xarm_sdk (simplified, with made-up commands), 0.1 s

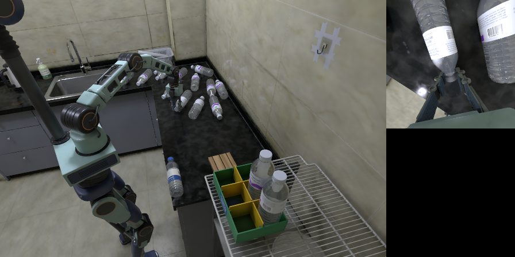R 617 284 39, -1 1 -100, 54 -84 -1, 30. Base. Camera 17 -870 941, 40 65 -65, 82 -57 -6
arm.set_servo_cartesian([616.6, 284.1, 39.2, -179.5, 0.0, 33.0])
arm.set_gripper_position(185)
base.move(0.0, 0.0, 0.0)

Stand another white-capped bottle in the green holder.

arm.set_servo_cartesian([621.9, 287.3, 66.1, -179.2, -2.2, 33.0])
arm.set_gripper_position(156)
